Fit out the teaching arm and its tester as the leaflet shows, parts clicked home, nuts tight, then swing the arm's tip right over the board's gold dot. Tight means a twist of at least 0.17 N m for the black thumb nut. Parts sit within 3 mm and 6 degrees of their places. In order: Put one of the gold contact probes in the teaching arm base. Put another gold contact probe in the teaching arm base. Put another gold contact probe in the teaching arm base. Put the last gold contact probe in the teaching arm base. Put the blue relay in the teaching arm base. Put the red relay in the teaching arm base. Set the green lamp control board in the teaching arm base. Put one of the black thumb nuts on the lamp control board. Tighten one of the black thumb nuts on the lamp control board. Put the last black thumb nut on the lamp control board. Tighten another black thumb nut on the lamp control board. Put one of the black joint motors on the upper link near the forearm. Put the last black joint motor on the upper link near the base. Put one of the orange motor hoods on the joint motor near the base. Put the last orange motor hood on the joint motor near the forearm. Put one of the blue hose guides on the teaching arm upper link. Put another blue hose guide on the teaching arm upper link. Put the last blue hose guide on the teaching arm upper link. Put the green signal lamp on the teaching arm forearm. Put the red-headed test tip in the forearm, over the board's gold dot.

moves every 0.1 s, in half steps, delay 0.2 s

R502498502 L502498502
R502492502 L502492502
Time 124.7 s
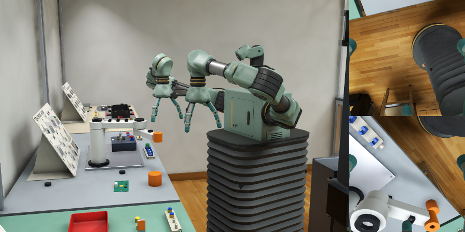C510 R486576667500600500548500412142t500418647i571541647m429541647e477540733 L520571597500600500452500588142t500582647i571459647m429459647e575528555

R502480502e500484498 L502480502e496484501
R502462500e500466498 L502462502e498466500
R502442500e499448496 L502442502e498448502
R502432500e501438496 L504432501e498440502
R502432502e502438498 L504434499e498440502
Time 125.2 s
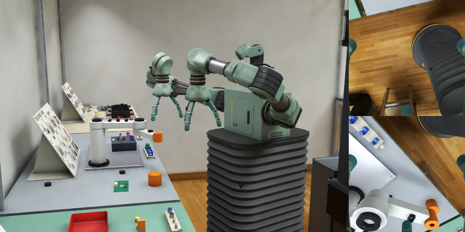C510 R486573668500600500548500412142t500418647i571541647m429541647e477537733 L520569597500600500452500588142t500582647i571459647m429459647e575526556

R502438502e500442498 L502438500e498442500
R502440502e500442498 L502440500e496442501
R502444500e498446498 L502444500e496446499
R502456500e496454499 L502456502e495454497
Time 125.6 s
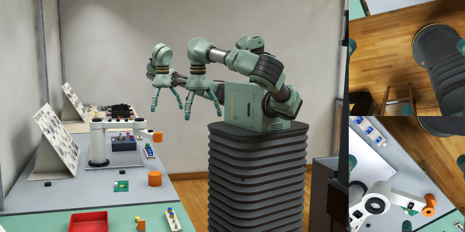C510 R486563668500600500548500412142t500418647i571541647m429541647e477528733 L521559597500600500452500588142t500582647i571459647m429459647e575516556

Re496474499 L502472502e495474497
hold
hold
R502496502
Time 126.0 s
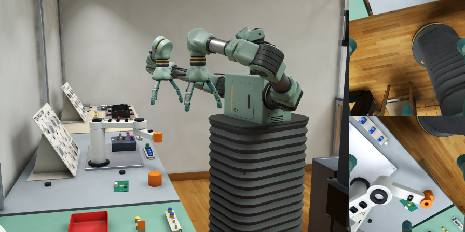C510 R485556667500600500548500412142t500418647i571541647m429541647e477520733 L520552597500600500452500588142t500582647i571459647m429459647e575508555

hold
hold
hold
R488492502500508500500t500506500i495497500m505497500 L510498488500496500500t500494500i495503500m505503500
R474488504500518500500t500512500i490494500m510494500 L519500470500488500500t500488500i489506500m511506500
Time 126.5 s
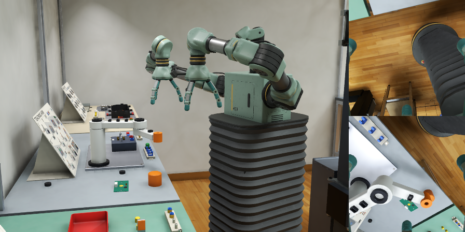C510 R485556668500600500548500412142t500418647i571541647m429541647e477520733 L520551597500600500452500588142t500582647i571459647m429459647e575508555

R460486505500526500500t500511500i490494500m510494500 L538502439500476500500t500489500i490506500m510506500
R458486505500526502500t500509499i491495499m509495499 L556502411500466500500t500491500i491505500m509505500
R470488503500520502500t500506500i491495500m509495500 L572502386500456500500t500494500i490506500m510506500
Rt500505500i490495500m510495500 L581502371500450500500t500495500i490506500m510506500
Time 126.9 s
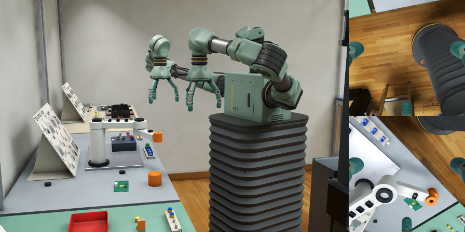C510 R482555668500600500542500409126t500429647i561535647m439535647e477519734 L522552594500600500447500585126t500571647i561465647m439465647e578509553

Rt500506500i490494500m510494500 L588504361500446500500t500495500i491505500m509505500
R500496502t500507500i490494500m510494500 L587504357498444500500t500493500i490506500m510506500
Rt500508500i490494500m510494500 L587504357498444500500t500492500i490506500m510506500
Rt500508500i490494500m510494500 L587504357498446500500t500492500i490506500m510506500
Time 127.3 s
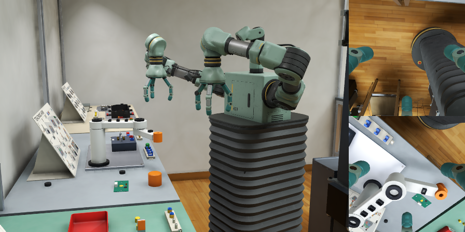C510 R478554668500600500534500406104t500437647i550529647m450529647e477518734 L534552575500600500428500569104t500564647i550471647m450471647e595512545

Rt500508500i490494500m510494500 L588504359500446500500t500491500i490506500m510506500
Rt500508500i490494500m510494500 L588504359500444500500t500491500i489506500m511506500
Rt500508500i489494500m511494500 L588504359500444498500t500492500i489506500m511506500
Rt500511500i489494500m511494500 L586504360498444498500t500489500i494503500m506503500
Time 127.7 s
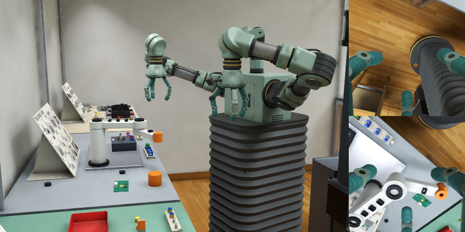C510 R478554668500600500534500406079t500447647i538522647m462522647e477518735 L547553552500600500411499545079t500554647i539478647m461478647e614516541

Rt500512500i489494500m511494500 L583504366498448498500t500488500i495503500m505503500
Rt500512500i489494500m511494500 L577502377498452498500t500488500i497502500m503502500
Rt500512500i489493500m511493500 L563500402498462498500t500497499i494503499m506503499
Rt500513500i495497500m505497500 L545498431498472498500t500488496i483510493m517510493
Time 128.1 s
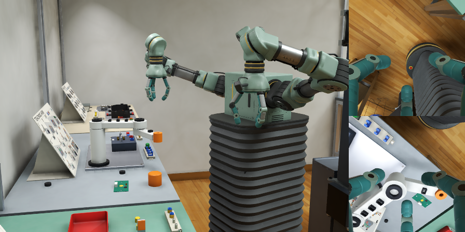C510 R478554668500600500534500406051t500459647i526515647m474515647e477518735 L560555529500600501401500516056t500541647i529483647m471483647e626520541

Rt500513500i495497500m505497500 L526498461t500497499i497502499m503502499
Rt500513500 L513498484498492500500t500489497i491505496m509505496
Rt500506497i489493495m511493495 Lt500501502i509495503m491495503
Rt500503499i498499499m502499499 L502496502
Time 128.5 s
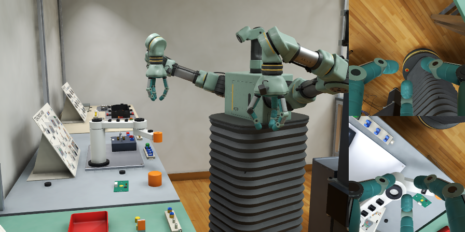C510 R478554668500600500534501406027t500475647i517510647m483510647e477518734 L568555516500600500400500498031t500530645i518490643m482490643e630521541

Rt500502500
hold
hold
Ri501501501m499501501
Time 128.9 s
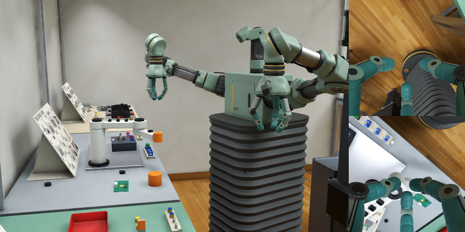C510 R478554668500600500534500406014t500482646i512507645m488507645e477518735 L569555515500600500400500497043t500530646i525485646m475485646e630521541

L501494506
R503496506 L501492508
hold
hold
hold
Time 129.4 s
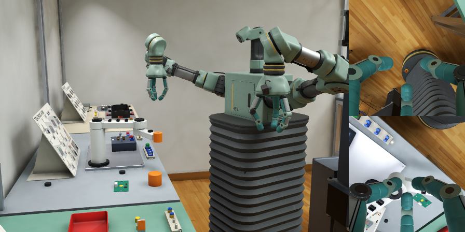C510 R478554668500600500534501406017t500484646i514508647m486508647e477518734 L569555515500600500400500497045t500530647i526485646m474485646e630521541

hold
B501500499
B503500493
B507500482
B512499470
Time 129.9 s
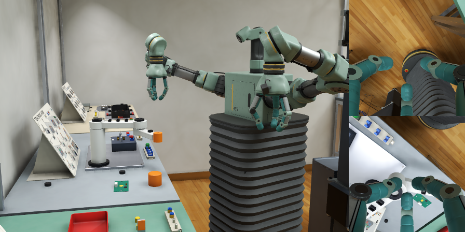C510 R478553669500600500534501406017t500484646i514508647m486508647e477518735 L569555515500600500400500497045t500530647i526485646m474485646e630521541

B517499460
B521498450
B524498441
B527497433
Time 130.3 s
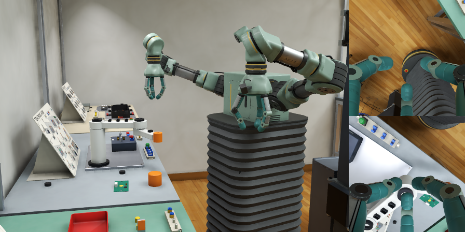C510 R474553676499600500526501404017t500484646i514508647m486508647e478518742 L552555516499600500400499505045t500530647i526485646m474485646e615521537

B530497427
B532496422
B533496419
B533496418
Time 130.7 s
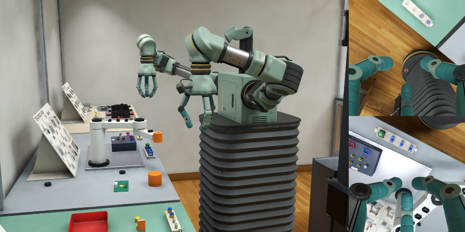C510 R465553695500600501508501400017t500484646i514508647m486508647e481518760 L512555524500600500403500523045t500530647i526485646m474485646e577521532

L503496504 B533496419
B532496421
B531497425
B528497430
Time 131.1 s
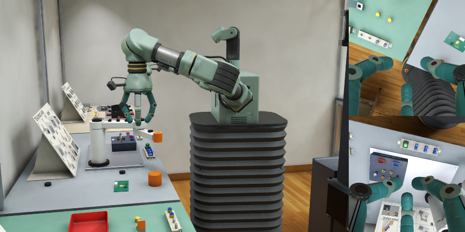C510 R459554722500600501484501401017t500484646i514508647m486508647e490518780 L464555544500600500411500546045t500530647i526485646m474485646e530521537

B525497437
B522498446
B519499455
B514499465
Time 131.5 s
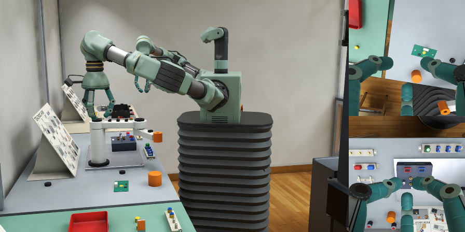C510 R459554745500600500464500407017t500484646i514508647m486508647e502518796 L428555570500600500422500563045t500530647i526485646m474485646e491521549

B509499477
B504500489
hold
hold
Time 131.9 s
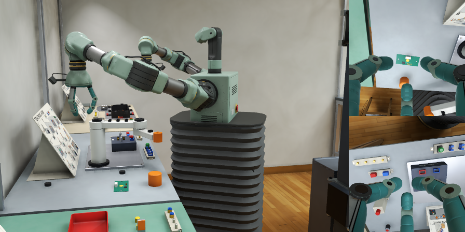C510 R461554757500600500454500411017t500484646i514508647m486508647e509518803 L411555586500600500429500571045t500530647i526485646m474485646e472521559

hold
hold
hold
hold
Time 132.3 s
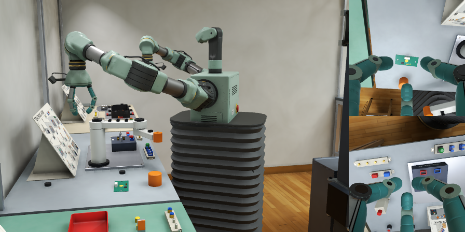C510 R462553757500600501454500411017t500484646i514508647m486508647e510518803 L411555586500600500430500571045t500530647i526485646m474485646e471521559

hold
hold
hold
hold
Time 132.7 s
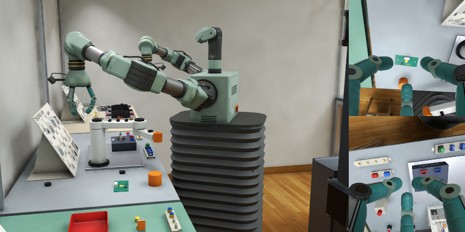C510 R461553758500600501454501411017t500484646i514508647m486508647e510518803 L411555587500600500430500571045t500530647i526485646m474485646e471521559

hold
R498512511500504500500
R493530519500508500500
R484564537500516500500
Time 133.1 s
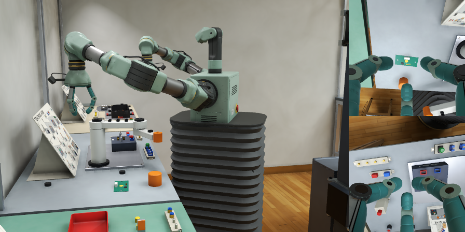C510 R462553757500600501454501411017t500484646i514508647m486508647e510518803 L411555587500600500430500571045t500530647i526485646m474485646e471521559

R475594553500522500500
R467620567500528500500
R462638573498530500500
R462648575500530502500
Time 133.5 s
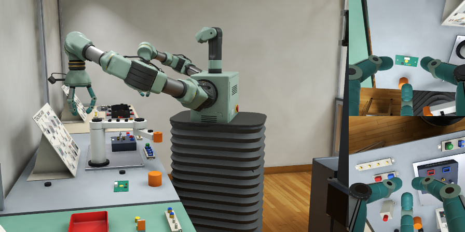C510 R458564763500600501447501415017t500484646i514508647m486508647e510524805 L411555587500600500430500571045t500530647i526485646m474485646e471521559

R464652573500530502500
R467654568500528502500
R470656562500526502500
R476654553500522502500
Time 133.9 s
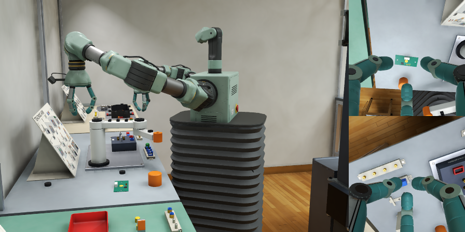C510 R452587774500600500434500425017t500484646i514508647m486508647e511538810 L411555587500600500430500571045t500530647i526485646m474485646e471521559

R481646542500518502500
R489618528
R495584517500506502500
R499548508
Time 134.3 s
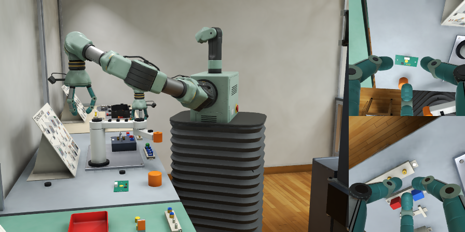C510 R448611782500600500425500434017t500484646i514508647m486508647e512553810 L411555587500600500430500571045t500530647i526485646m474485646e471521559

hold
hold
hold
hold
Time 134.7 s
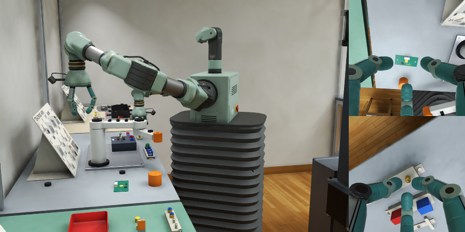C510 R447619784500600500424500435017t500484646i514508647m486508647e513560810 L411555587500600500430500571045t500530647i526485646m474485646e471521559

R502510498
R500522498
R499532496
R500534498
R502524500
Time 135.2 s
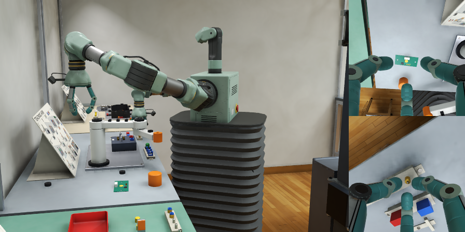C510 R447621784500600500424500435017t500484646i514508647m486508647e513561810 L411555587500600500430500571045t500530647i526485646m474485646e471521559

R502512500
hold
Rt500503501i496497500m504497500
Rt500504501i495497500m505497500
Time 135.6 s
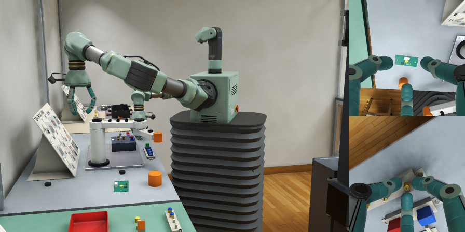C510 R447625783500600500424500435017t500484646i514508647m486508647e513564809 L411555587500600500430500571045t500530647i526485646m474485646e471521559

Rt500505500m505497500
Rt500506500i495497500m505497500
Rt500506499i497498499
Rt500503498i495497497m505497497
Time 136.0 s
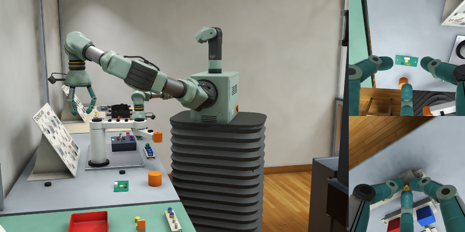C510 R447625783499600500424500435009t500487647i510506647m490506647e513564809 L411555587500600500430500571045t500530647i526485646m474485646e471521559

Rt500506496i492495494m508495494
Ri492495495
Rm507496496
Ri493496496
